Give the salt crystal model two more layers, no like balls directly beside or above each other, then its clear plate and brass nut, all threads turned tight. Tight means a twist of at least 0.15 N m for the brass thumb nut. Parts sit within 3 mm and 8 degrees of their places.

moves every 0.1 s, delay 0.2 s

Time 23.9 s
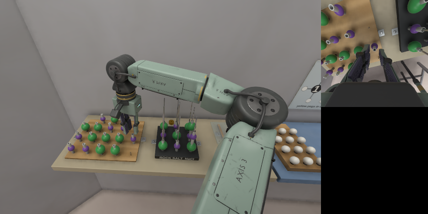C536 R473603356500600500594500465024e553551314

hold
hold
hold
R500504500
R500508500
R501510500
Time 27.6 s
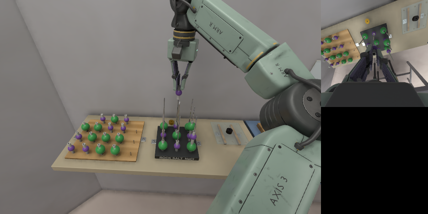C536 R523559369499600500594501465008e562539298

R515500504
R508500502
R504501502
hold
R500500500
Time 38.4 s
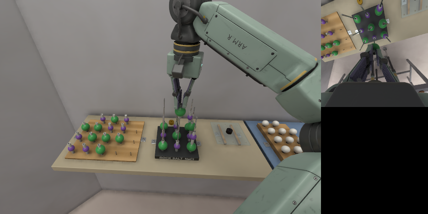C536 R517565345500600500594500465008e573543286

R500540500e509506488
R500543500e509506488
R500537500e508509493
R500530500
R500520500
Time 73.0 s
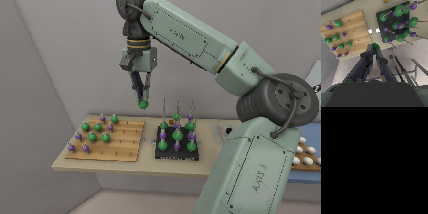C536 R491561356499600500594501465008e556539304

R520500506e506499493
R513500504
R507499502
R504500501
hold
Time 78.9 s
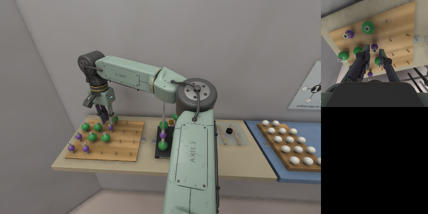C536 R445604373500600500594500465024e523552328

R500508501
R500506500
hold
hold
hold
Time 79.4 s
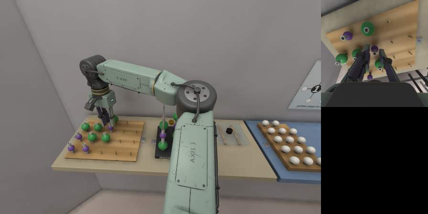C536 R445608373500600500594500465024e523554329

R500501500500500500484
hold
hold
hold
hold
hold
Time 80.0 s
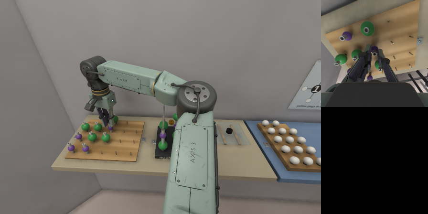C536 R445608373500600500594500465009e523554329

hold
hold
R500493500
R501485500
R503473500
R509464500
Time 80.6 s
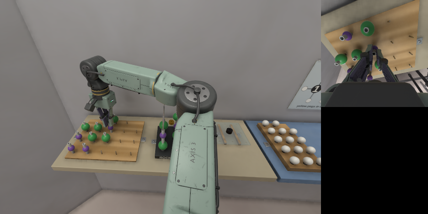C536 R445606373500600500594500465008e523553328

R521458500
R533458500
R542461501
R546463500
R548465500
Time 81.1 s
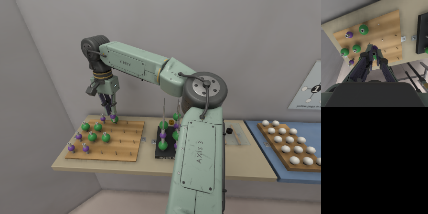C536 R455587373500600500594500465008e530544323

R548465500
R547466501
R547467500
R549470500e519488481
R549475500e519490481
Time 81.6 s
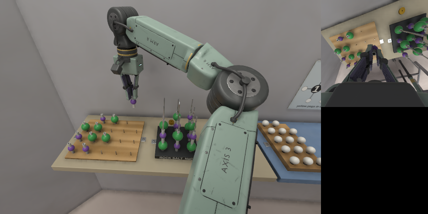C536 R479569373500600500594501465008e542538314

R544484501
R536492501
R527497501
R517500500
R509501500
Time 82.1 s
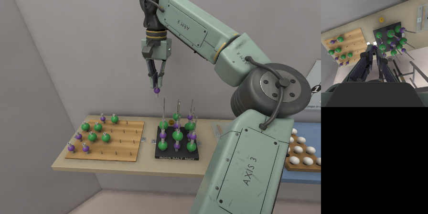C536 R501560373500600500594500465008e551536306

R505500500
hold
hold
hold
R500505500
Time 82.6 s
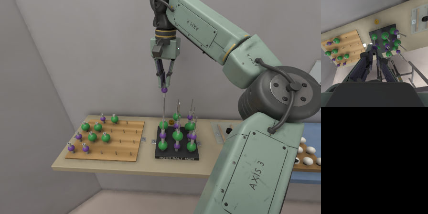C536 R505560373500600500594500465008e552536306

R500510500
R500516500
R500520500
R500527499
R501535500
R501541500
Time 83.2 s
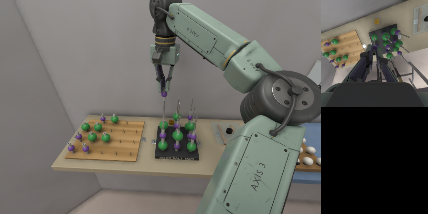C536 R505567373500600500594500465008e556540306

R500544500
R500538500
R500530500
R500519500
R500513500
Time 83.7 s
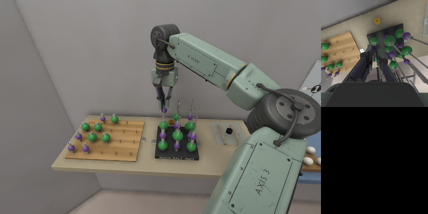C536 R505587373500600500594500465008e561549306

R500506500
R500504500500500500521
hold
hold
hold
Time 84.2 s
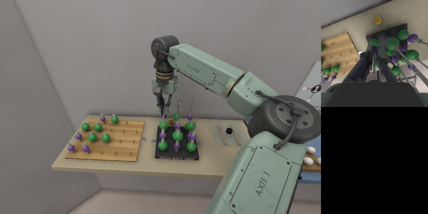C536 R505592373500600500594500465012e562551306

hold
hold
hold
hold
hold
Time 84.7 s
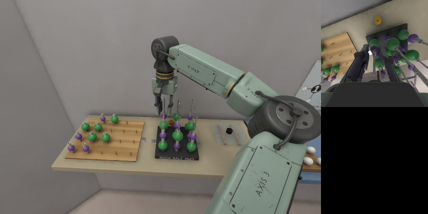C536 R505592373500600500594500465030e562551306

R500494500500500500494
R500486500
R500474500
R499465499
R496459499
R490459498
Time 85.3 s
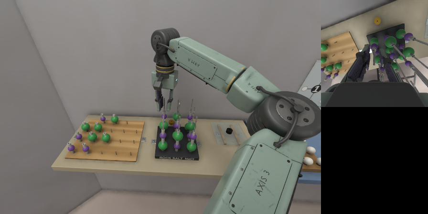C536 R505582373500600500593500464024e560547306

R477466494e480479503
R464476490e478481506
R452489488
R447500487
R447514487
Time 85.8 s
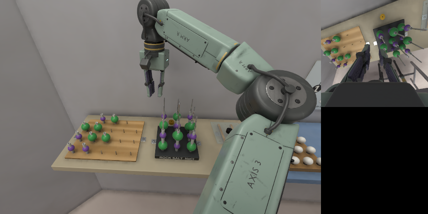C536 R492567370500600500594500465024e550538308

R451523488
R452529488
R453531488
R454531489
R454532489
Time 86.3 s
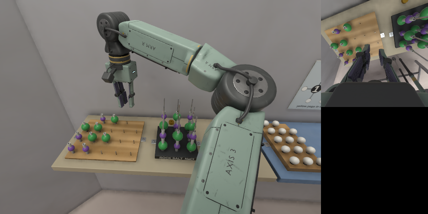C536 R466578363501600500593499465024e539540316

R456533489e476516518
R461534490e478523519
R473533493e486522515
R485530496
R494522498
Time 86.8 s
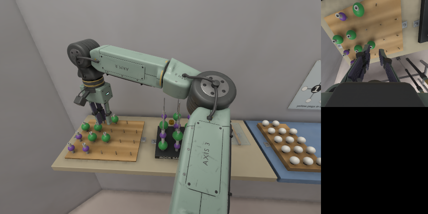C536 R445595358501600500593499465024e528548325

R499515500
R500509501
R501505500
hold
hold
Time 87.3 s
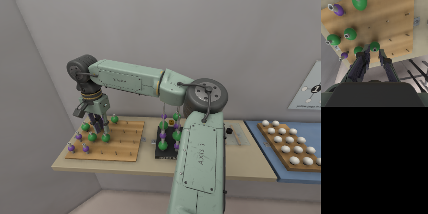C536 R444603358500600500594500465024e528552326

hold
R500504500
R500508501
R500510501
R500508500
R500506500
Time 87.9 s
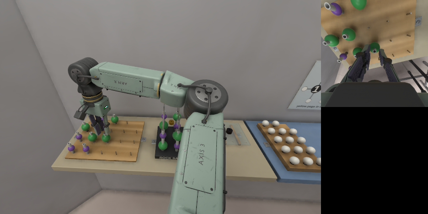C536 R444606358500600500594500465024e528553327

hold
R500501500
R500500500500500500485
hold
hold
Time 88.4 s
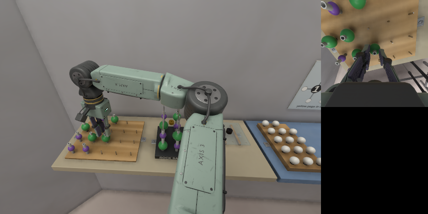C536 R444607358500600500594500465024e529554327

hold
hold
R500500500500500500497
hold
hold
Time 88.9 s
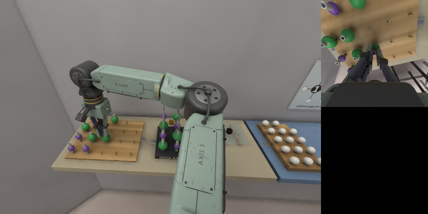C536 R444607358500600500593500465009e529554327

R500494500
R500487499
R503476499
R509468499
R520462497
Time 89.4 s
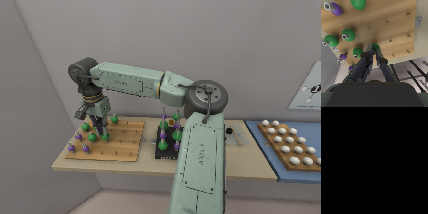C536 R444602358500600500594500465008e529551326

R529460495
R536459494
R539459494
R538461494
R539462494
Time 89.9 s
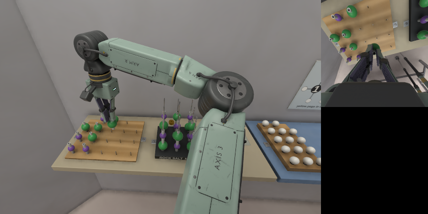C536 R459582355500600500594500465008e539543318

R541465494
R544468494
R548473493
R551478492
R552485492
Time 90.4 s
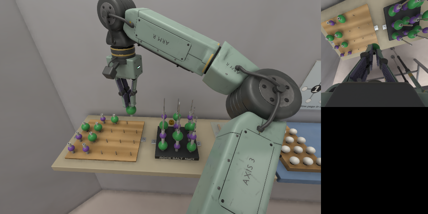C536 R481564352500600500594501465008e552539308

R553490492e529504474
R555495491e530503469
R555498491e529501465
R554500492e526500464
R552501493e522499465
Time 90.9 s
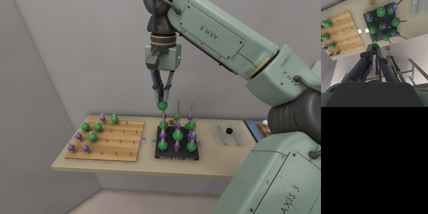C536 R508559347499600500594501465008e567540293

R542500494e516499472
R533500494e511499478
R522500496e507499486
R514500498e504499491
R508500500e502499495
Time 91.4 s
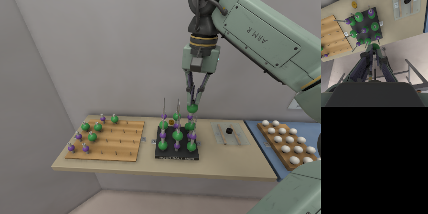C536 R529559344500600500594500465008e575540279

R504500500
hold
hold
R500500500
hold
R500501500
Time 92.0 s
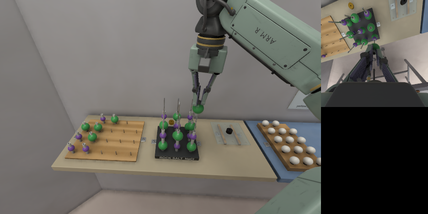C536 R531559344500600500593500465008e576540278

R500505500
R501511500
R501518500
R501523499
R500529500
R500531500
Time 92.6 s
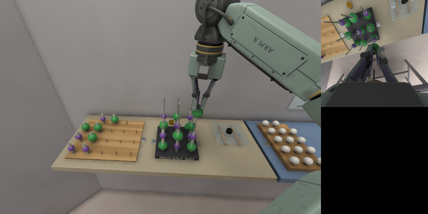C536 R531566344500600500593500464008e578544277

R500526500e506508494
R500516499e502498492
R500508499e500493492
R500505500500500500522e499493494
Re499495496
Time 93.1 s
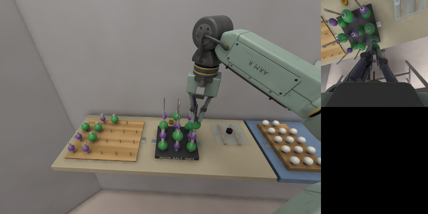C536 R531577344500600500593500464008e580546274

R500501500
hold
hold
hold
hold
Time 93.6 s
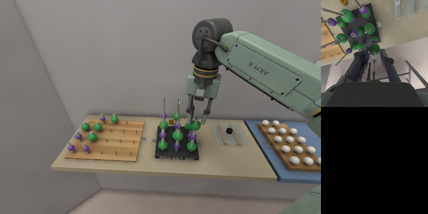C536 R531577344500600500593500464030e580545273

hold
R500494500500500500494
R498486500
R492477500
R483474500
R471480500
R461489500
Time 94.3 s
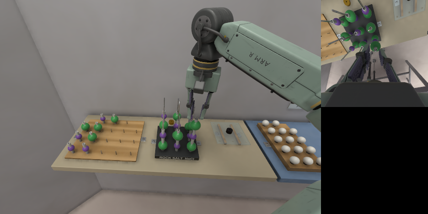C536 R528569344500600500593500464024e577541275

R451498500e482485519
R446503500e480487523
R444507499e480500533
R444510500e479504536
R444513500e477508538
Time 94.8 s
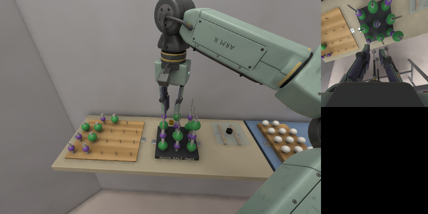C536 R504568344501600500593499464024e568535287

R445515500e474509538
R446517500
R447519500
R447519500e468511534
R446520499e465514535
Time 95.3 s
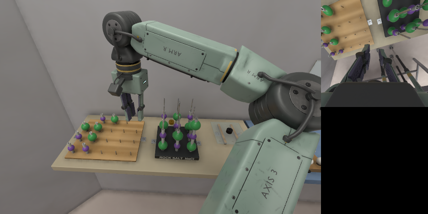C536 R476576344501600500593499464024e554537305

R446521500
R446520500
R446519500
R447520500e457517525
R451522500e459522524
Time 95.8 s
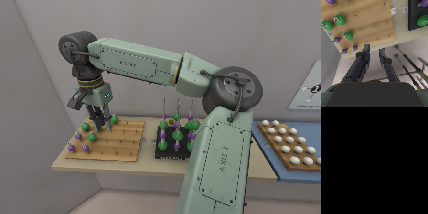C536 R448586344501600500593499464024e533541320

R457524500
R470526501
R484527500
R493523501
R498515501
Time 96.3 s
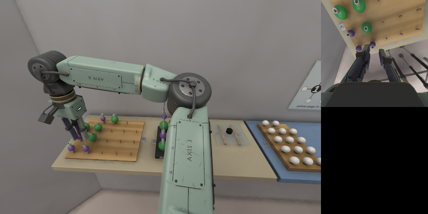C536 R429599343501600500593499464024e517550328

R500508501
R501504500
hold
hold
R500500500
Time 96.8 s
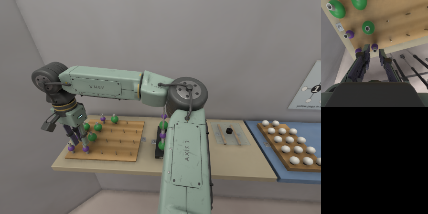C536 R428604344500600500593500464024e517552329

hold
R500501500
R500504500
R501508500
R501509500
R500508501
R500506500
